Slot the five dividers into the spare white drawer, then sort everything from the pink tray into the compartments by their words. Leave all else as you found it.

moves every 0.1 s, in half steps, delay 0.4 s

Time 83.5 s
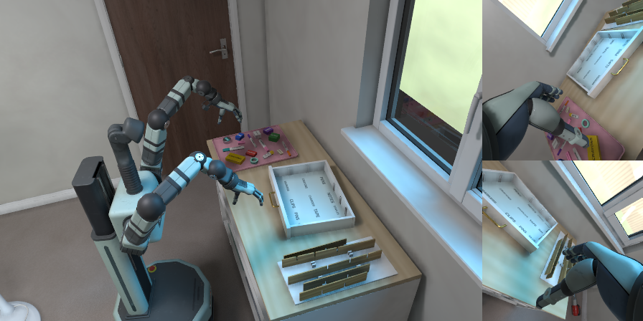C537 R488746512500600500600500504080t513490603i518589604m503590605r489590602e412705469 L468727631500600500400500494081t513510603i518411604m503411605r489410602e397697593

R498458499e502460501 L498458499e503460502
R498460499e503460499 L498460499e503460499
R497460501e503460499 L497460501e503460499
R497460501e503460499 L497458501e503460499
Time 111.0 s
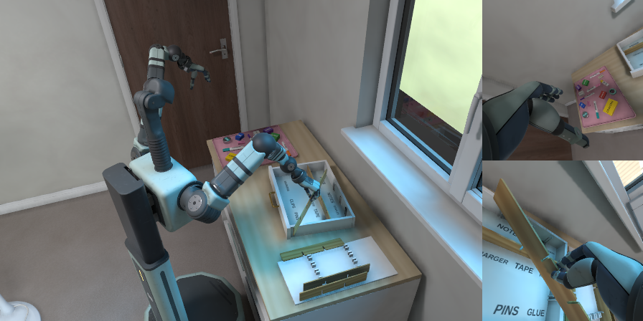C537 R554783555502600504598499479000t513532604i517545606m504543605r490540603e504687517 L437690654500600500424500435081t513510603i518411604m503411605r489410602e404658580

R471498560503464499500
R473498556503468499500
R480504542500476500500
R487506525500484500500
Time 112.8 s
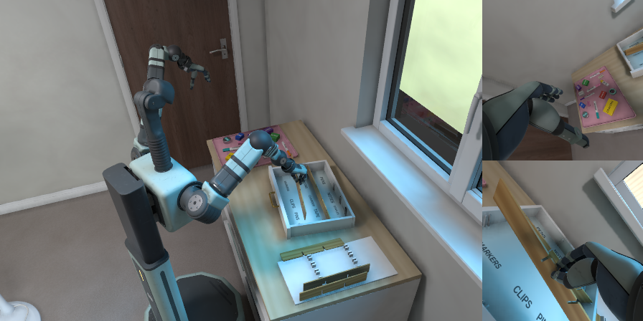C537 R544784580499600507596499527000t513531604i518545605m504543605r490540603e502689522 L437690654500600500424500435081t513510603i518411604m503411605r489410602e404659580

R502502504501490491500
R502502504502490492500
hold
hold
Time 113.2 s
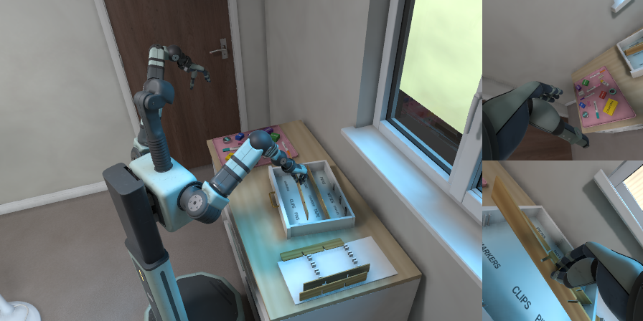C537 R544785580502600507595496530000t513531604i518545605m504543605r489540603e502689523 L437690654500600500424500435081t513510603i518411604m503411605r489410602e404659580

R499498497t500509497i500495498
hold
hold
R501508498497504505500
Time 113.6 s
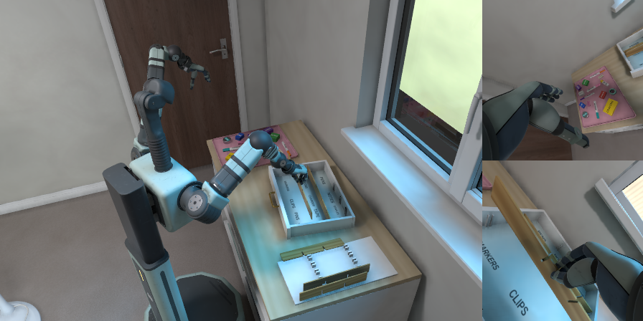C537 R545785581505600508594493534000t513531604i518545605m504543605r489540603e502689523 L437690654500600500424500435081t513510603i518411604m503411605r489410602e404659580

R502518497496506511500
R500522496497504510500
R499520497
R499518497
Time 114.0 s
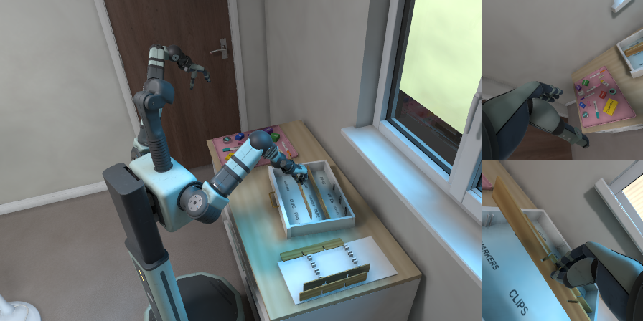C537 R545786581503600507594495533000t513532604i518545605m504543605r489540603e502690523 L437690654500600500424500435081t513510603i518411604m503411605r489410602e404659580

R499514497
R498508499
R498502499
hold
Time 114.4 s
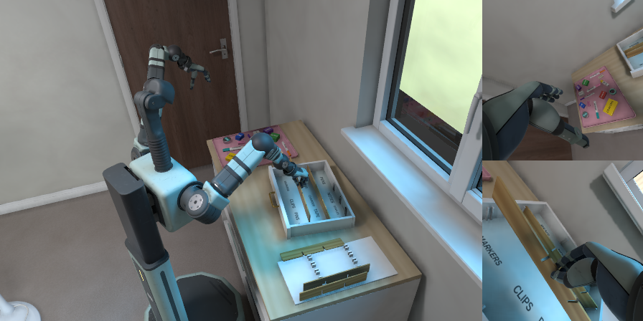C537 R545791580499600505595500531000t513532604i518545605m504543605r489540603e503693524 L437690654500600500424500435081t513510603i518411604m503411605r489410602e404659580

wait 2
R500498493
R499500490499498502500
R500506493497498501500
R499512497493500500500
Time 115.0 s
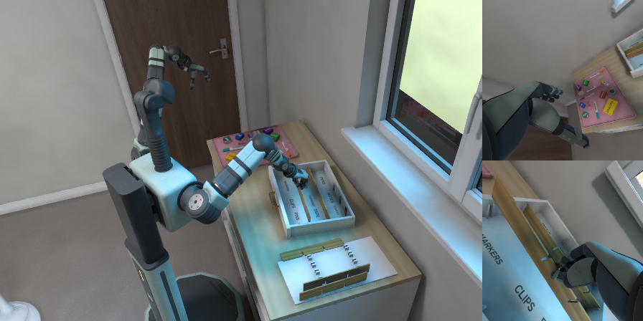C537 R545792580499600505595499531000t513532604i518545605m504543605r489540603e504694525 L437690654500600500424500435081t513510603i518411604m503411605r489410602e404659580

R500512500491500499500
R500510500494500499500
R498510499
R498510499498500499500
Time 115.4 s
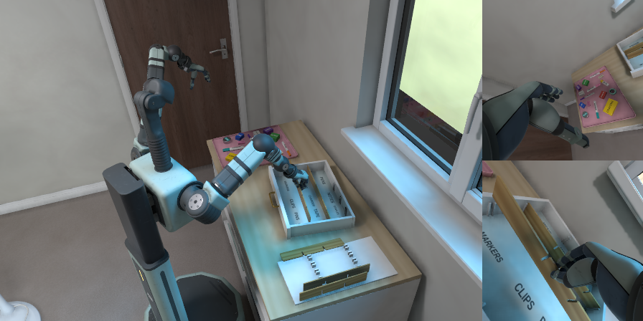C537 R545794580498600503595501532000t514532604i519545605m504543605r489540603e504695525 L437690654500600500424500435081t513510603i518411604m503411605r489410602e404659580

R499506502
R499504502t498508497i499494498
hold
hold
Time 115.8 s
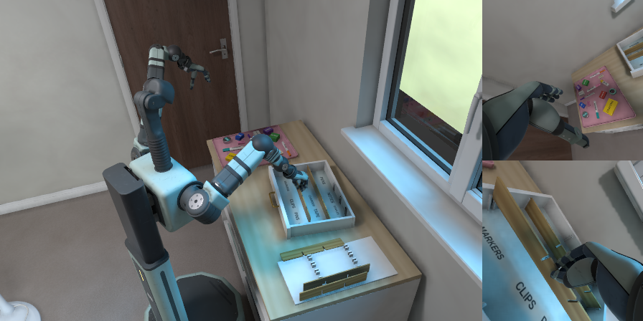C537 R545796580499600499595501532000t514532604i519545605m504543605r489540603e503697528 L437690654500600500424500435081t513510603i518411604m503411605r489410602e404659580

hold
hold
hold
R499504497t499515494i499490496m500497498r501497498
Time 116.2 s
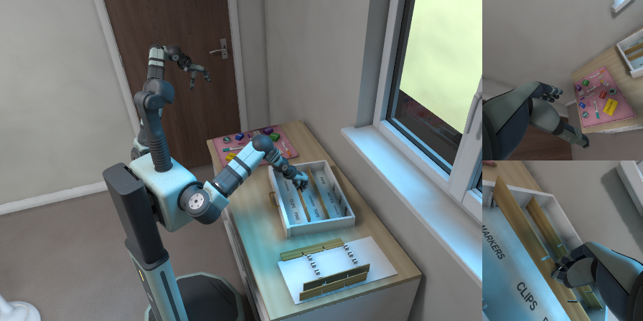C537 R545797581499600499595501532000t513532604i518545606m504543605r489540603e503698529 L437690654500600500424500435081t513510603i518411604m503411605r489410602e404659580

R499510497t501523489i498485493m500494497r501496498
R498522499t501525488i498484493r501495497
R498532499t501525488m500494497
R498534499
R498530499t500520492i498488495m501496498r501497498
Rt500507497i500496498m501499499r500499500
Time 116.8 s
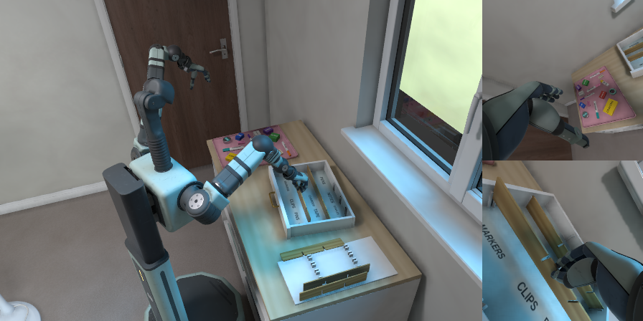C537 R545799581499600499595501532000t514532604i520545605m503542604r490539602e503700529 L437690654500600500424500435081t513510603i518411604m503411605r489410602e404659580

R498500499t500499500i501500500m500501500r500501500
Ri501501500
Rt500499500i501501500m500501500r500501500
Ri500501500m500502500r500502500
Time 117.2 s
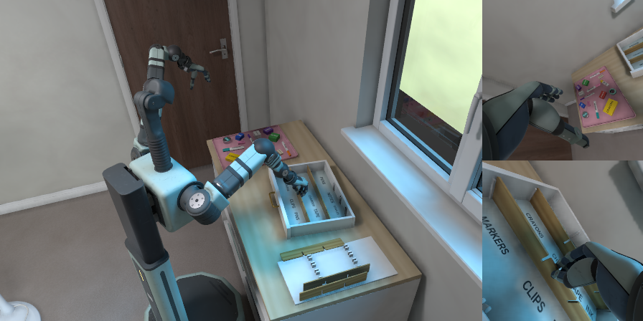C537 R545805581499600499595501532000t513532604i518544605m503542604r489539602e504704531 L437690654500600500424500435081t513510603i518411604m503411605r489410602e404659580

Rt500498500i500503500m500503500r500504500
Rt500493499i500509499m500509500r500507500
Rt500493500i499508499r501508500
Rt499496500i499505500m500507501r500510500
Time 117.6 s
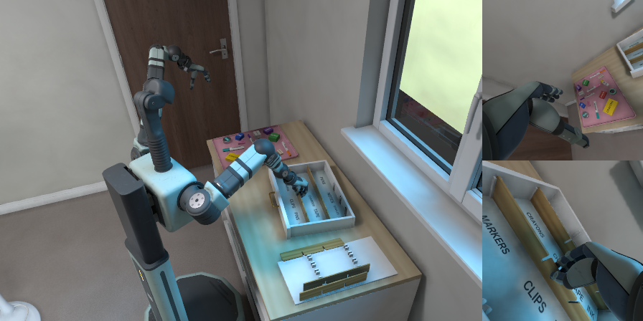C537 R545805581499600499595501532002t513530604i520546606m503543605r489540602e504704531 L437690654500600500424500435081t513510603i518411604m503411605r489410602e404659580

R499496497t499500501r500508500
R499484497i499500500
R499470497t500501500
R499446497
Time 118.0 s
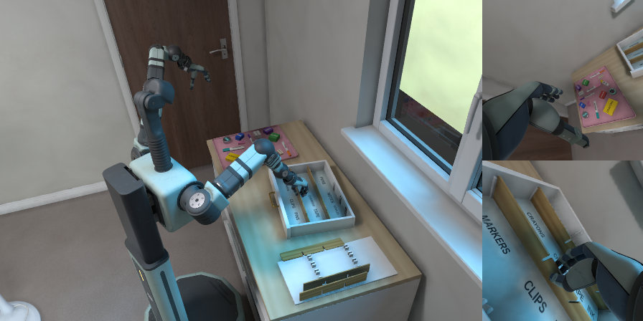C537 R545805581499600499595501532016t513524604i519553605m503551604r490548602e504704531 L437690654500600500424500435081t513510603i518411604m503411605r489410602e404659580

R500426493500498500500
R504436465499486502500
R511464434497472501500
R515486416497466501500
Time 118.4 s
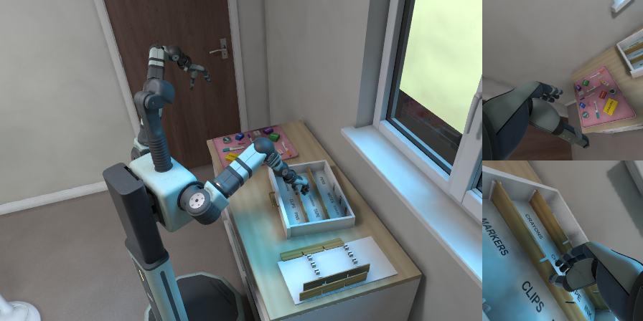C537 R545801581499600499595501532016t513525605i518554605m503553605r489554602e503699529 L437690654500600500424500435081t513510603i518411604m503411605r489410602e404659580

R517496412496464502500e533482406
R516498414496464502500
R515498413499464502500
R514498415499464502500
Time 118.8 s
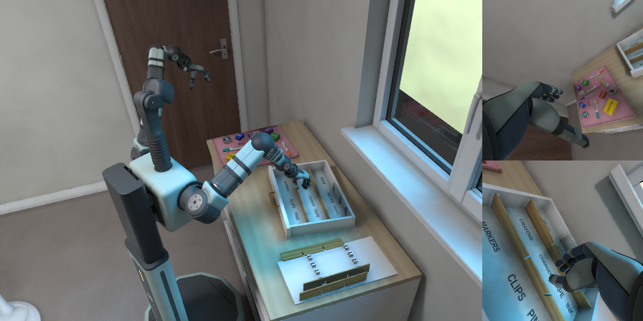C537 R546790571499600497589502545016t513525604i518554605m503553605r489554602e506688515 L437690654500600500424500435081t513510603i518411604m503411605r489410602e404659580

R514498415497462501500
R514498415497462501500
R514498415497464501500
R514498415496464500500
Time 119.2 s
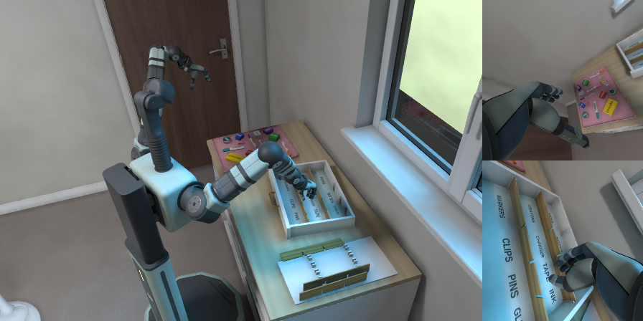C537 R550790552499600495574504568016t513525604i518554605m503553605r489554602e511687493 L437690654500600500424500435081t513510603i518411604m503411605r489410602e404659580

R514498415496464500500
R516498414497464501500
R515498416497462501500
R514498415497462501500
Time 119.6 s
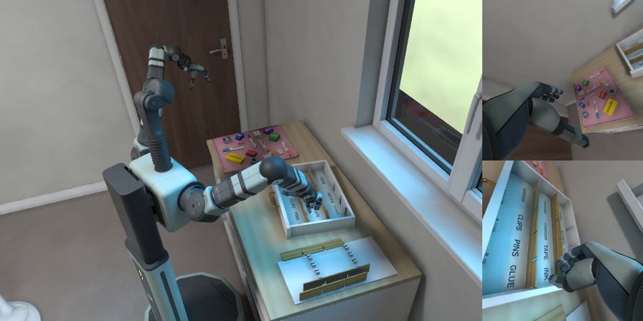C537 R553790533499600493552506585016t513525604i518554605m503553605r489554602e511688476 L437690654500600500424500435081t513510603i518411604m503411605r489410602e404659580

R514498415496464502500
R514500415495464501500
R513498417496464500500
R513498417497464501500
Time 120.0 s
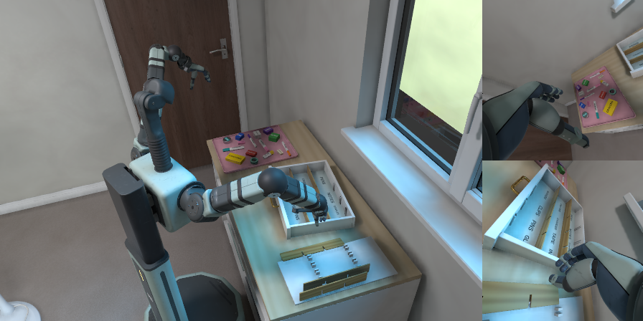C537 R557790514501600491526508596016t513525604i518554605m503553605r489554602e510690466 L437690654500600500424500435081t513510603i518411604m503411605r489410602e404659580

R513498417497464501500
R512500414496464502500
R513498417496464502500
R511498418497466501500
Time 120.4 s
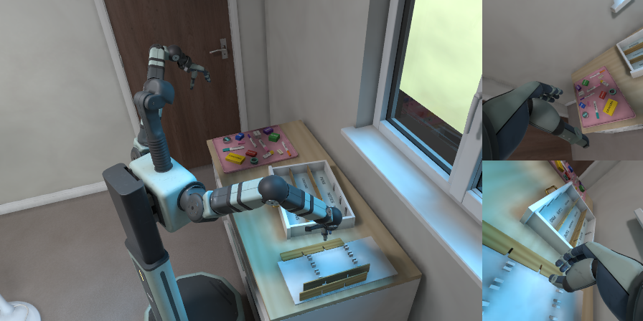C537 R561789495503599489498511599016t513525604i518554605m503553605r489554602e510693462 L437690654500600500424500435081t513510603i518411604m503411605r489410602e404659580

R511500423497468501500
R506506443497476501500
R503514467497486501500
R501512487498494499500
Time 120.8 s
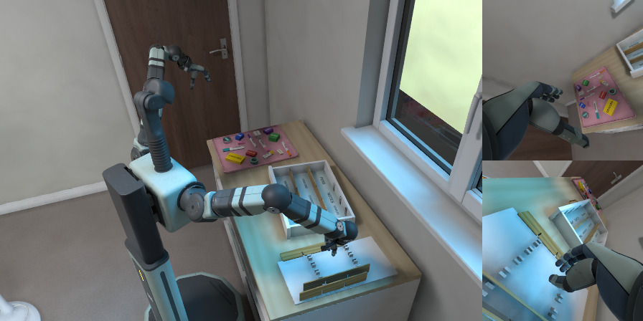C537 R564789477505599488471513595016t513525604i518554605m503553605r489554602e512700459 L437690654500600500424500435081t513510603i518411604m503411605r489410602e404659580

hold
R497498501500500500500
hold
hold
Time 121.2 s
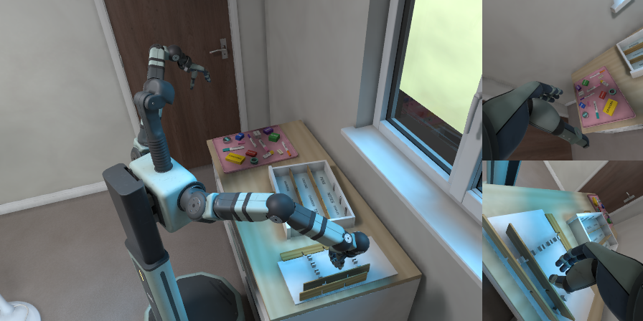C537 R566792465506599487456514589016t513525604i518554605m503553605r489554602e514707458 L437690654500600500424500435081t513510603i518411604m503411605r489410602e404659580

hold
hold
hold
R495496504
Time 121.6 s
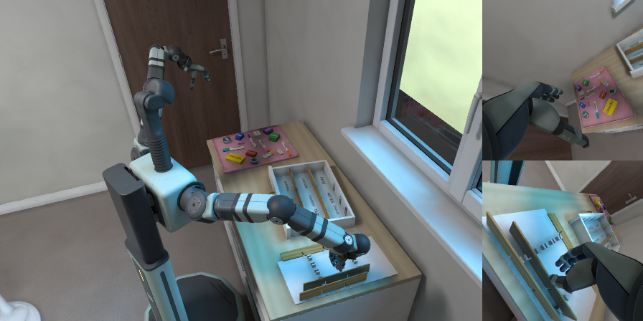C537 R566792465506599488456514589016t513525604i518554605m503553605r489554602e514707458 L437690654500600500424500435081t513510603i518411604m503411605r489410602e404659580

hold
hold
R496498500
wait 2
R496506502
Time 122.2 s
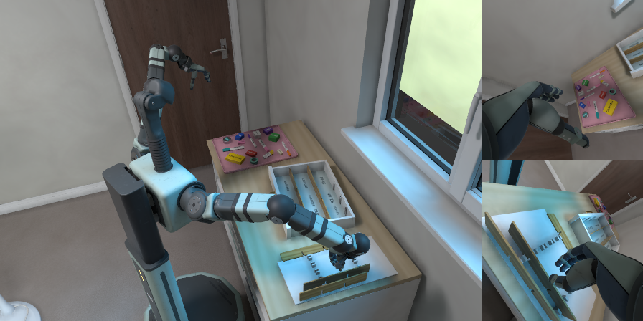C537 R566792466506599488456514589016t513525604i518554605m503553605r489554602e514707458 L437690654500600500424500435081t513510603i518411604m503411605r489410602e404659580

R495516504
R493526503
R495534504
R496534502498502499500
R496530500
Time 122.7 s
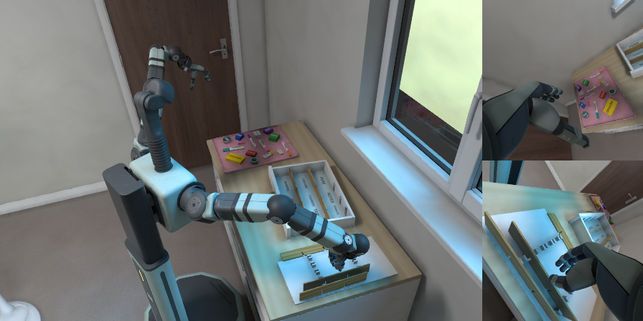C537 R565794466506599487456514589016t513525604i518554605m503553605r489554602e515707458 L437690654500600500424500435081t513510603i518411604m503411605r489410602e404659580

R496526500
R497522501t500501500m500499500r500499500
R497514501t500504500i500497500m500495500r500496500
R497506501t500505500i500496500r500495500
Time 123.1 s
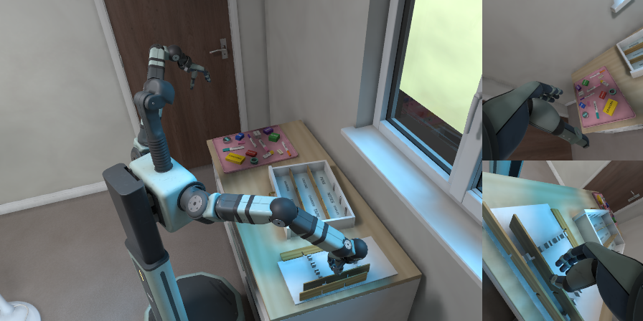C537 R565802466506599487457515589016t513525604i518554605m503553605r489554602e516712459 L437690654500600500424500435081t513510603i518411604m503411605r489410602e404659580

Rm500494500r500495500
Rt500504500i500496500m500494500r500495500
Rt500504500i500496500m500494500r500495500
Rt500504500i500496500m500495499r500495500
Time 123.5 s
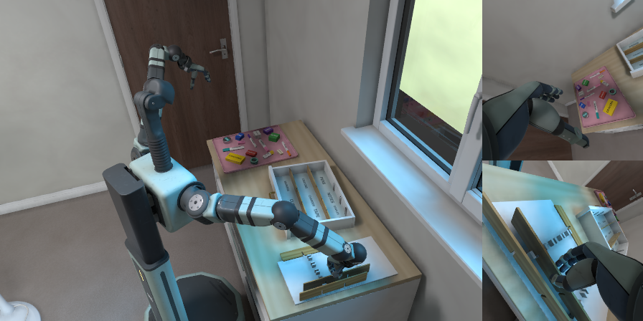C537 R565805466506599487457515589011t513528604i518552605m503550606r489551602e517715459 L437690654500600500424500435081t513510603i518411604m503411605r489410602e404659580

Rt500504500i500496500r500495500
Rt500499500i500495500m500499499
Rt500503499i500499500m500498500r500496500
R497488501t500508497i500498498m501497499r500497500
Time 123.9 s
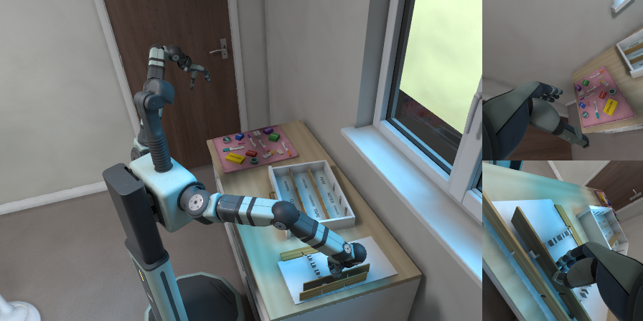C537 R565805467506599487457515589002t513531605i518548605m503544606r489546602e517715459 L437690654500600500424500435081t513510603i518411604m503411605r489410602e404659580

R497474501t501513496i499497498m501496499
R497454501i499496498
R496436500m500496498r501497499
R494420506i500495498m500495497
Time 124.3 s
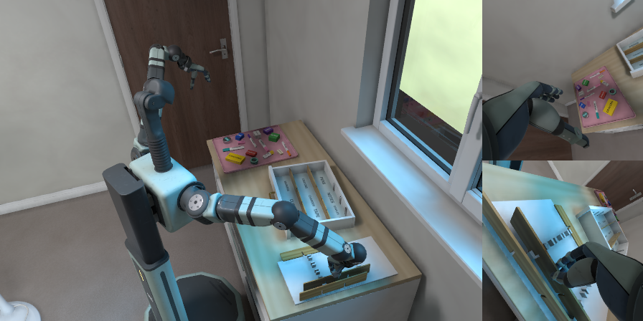C537 R565805467506599487457515589001t513531605i518546605m503543606r489541602e517714459 L437690654500600500424500435081t513510603i518411604m503411605r489410602e404659580

R494412518502500501500t500509497i500494498
R494438550502502504500r500499500
R491474585502504504500
R490494603501504505500
